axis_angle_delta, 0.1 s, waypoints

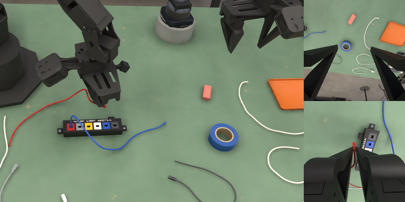R 238 -284 851, 2 7 -100, 100 4 2, 5. L 288 -5 995, 4 2 -100, 1 100 2, 66. Camera 808 -504 1528, -59 35 -73, 37 92 15

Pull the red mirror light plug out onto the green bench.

right position: -0.4 -0.1 -0.4; rotation: 0.99 0.01 -0.10 7.6; gripper: 0.0
left position: 0.0 0.0 0.1
